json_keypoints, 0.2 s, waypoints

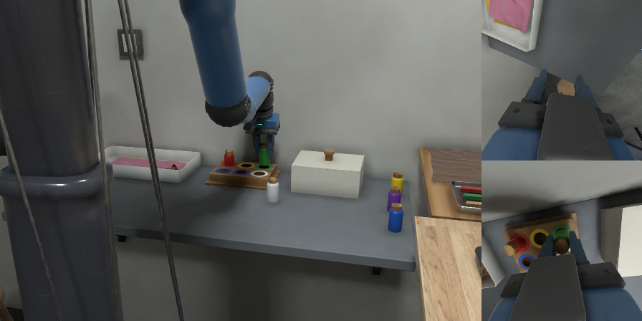R 610 -297 884, 26 -5 -96, -18 -98 0, 31. L 452 272 953, 20 -3 -98, -98 -1 -20, 56. Base. Camera -855 -387 1360, 94 11 -33, 11 -99 -1
{"right": {"points": [578.7, -291.1, 1000.1, 614.2, -271.9, 884.2, 605.2, -321.9, 884.4]}, "left": {"points": [427.1, 275.8, 1070.2, 414.2, 271.6, 945.0, 488.8, 272.0, 960.5]}, "base": [0.0, 0.0, 0.000]}

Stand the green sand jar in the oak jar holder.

{"right": {"points": [578.8, -288.8, 992.5, 613.9, -274.9, 876.8, 606.5, -314.9, 876.9]}, "left": {"points": [427.8, 275.4, 1070.2, 415.0, 271.2, 945.0, 489.5, 271.6, 960.5]}, "base": [-0.4, -0.6, 0.000]}
